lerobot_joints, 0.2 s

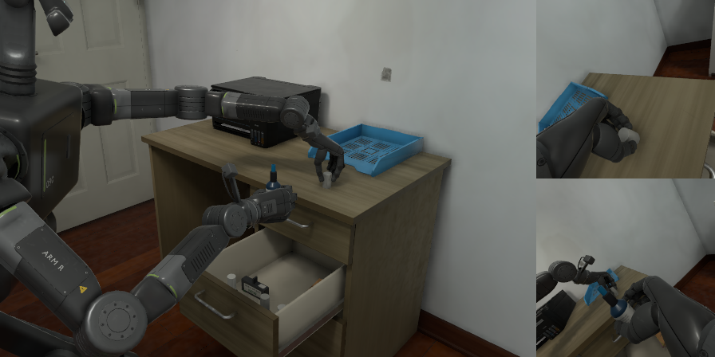R joints 54 17 -58 95 -155 22 -83, 566 136 418, 2 97 -23, 100 0 9, 31, tips 15 24 124, 21 70 125, 4 69 125, -13 67 121, -28 66 109. L joints 93 38 -82 57 63 -57 35, 735 336 372, -1 -1 -100, -98 -18 1, 20, tips 15 -26 125, 21 -60 126, 4 -61 126, -12 -58 122, -27 -61 109. Torso joints 159. Camera 527 -878 884, 2 92 -39, 100 -2 0
{"right_j1.pos": 53.8, "right_j2.pos": 17.3, "right_j3.pos": -58.1, "right_j4.pos": 94.5, "right_j5.pos": -154.6, "right_j6.pos": 21.5, "right_j7.pos": -83.1, "right_grip.pos": 32, "right_thumb_x.pos": 14.8, "right_thumb_y.pos": 23.7, "right_thumb_z.pos": 124.1, "right_index_x.pos": 20.6, "right_index_y.pos": 70.3, "right_index_z.pos": 125.2, "right_middle_x.pos": 3.8, "right_middle_y.pos": 69.3, "right_middle_z.pos": 125.2, "right_ring_x.pos": -12.7, "right_ring_y.pos": 66.6, "right_ring_z.pos": 121.4, "right_little_x.pos": -27.9, "right_little_y.pos": 65.8, "right_little_z.pos": 109.4, "left_j1.pos": 93.1, "left_j2.pos": 38.0, "left_j3.pos": -82.0, "left_j4.pos": 56.9, "left_j5.pos": 63.0, "left_j6.pos": -57.1, "left_j7.pos": 35.4, "left_grip.pos": 20, "left_thumb_x.pos": 14.9, "left_thumb_y.pos": -25.8, "left_thumb_z.pos": 125.0, "left_index_x.pos": 20.8, "left_index_y.pos": -59.5, "left_index_z.pos": 126.2, "left_middle_x.pos": 3.6, "left_middle_y.pos": -61.1, "left_middle_z.pos": 125.8, "left_ring_x.pos": -12.4, "left_ring_y.pos": -57.5, "left_ring_z.pos": 122.0, "left_little_x.pos": -27.3, "left_little_y.pos": -60.8, "left_little_z.pos": 109.3, "t1.pos": 159.3}

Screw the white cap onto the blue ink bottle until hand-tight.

{"right_j1.pos": 53.8, "right_j2.pos": 17.3, "right_j3.pos": -58.1, "right_j4.pos": 94.5, "right_j5.pos": -154.5, "right_j6.pos": 21.5, "right_j7.pos": -83.1, "right_grip.pos": 17, "right_thumb_x.pos": 15.3, "right_thumb_y.pos": 44.6, "right_thumb_z.pos": 118.2, "right_index_x.pos": 20.3, "right_index_y.pos": 58.3, "right_index_z.pos": 122.3, "right_middle_x.pos": 4.1, "right_middle_y.pos": 62.8, "right_middle_z.pos": 123.3, "right_ring_x.pos": -12.3, "right_ring_y.pos": 64.0, "right_ring_z.pos": 120.8, "right_little_x.pos": -27.8, "right_little_y.pos": 65.7, "right_little_z.pos": 109.4, "left_j1.pos": 93.1, "left_j2.pos": 38.0, "left_j3.pos": -82.0, "left_j4.pos": 56.9, "left_j5.pos": 63.0, "left_j6.pos": -57.1, "left_j7.pos": 35.4, "left_grip.pos": 3, "left_thumb_x.pos": 16.5, "left_thumb_y.pos": -44.1, "left_thumb_z.pos": 120.5, "left_index_x.pos": 20.8, "left_index_y.pos": -53.8, "left_index_z.pos": 123.6, "left_middle_x.pos": 4.6, "left_middle_y.pos": -55.5, "left_middle_z.pos": 123.9, "left_ring_x.pos": -12.4, "left_ring_y.pos": -54.3, "left_ring_z.pos": 122.0, "left_little_x.pos": -27.6, "left_little_y.pos": -56.3, "left_little_z.pos": 109.3, "t1.pos": 159.3}
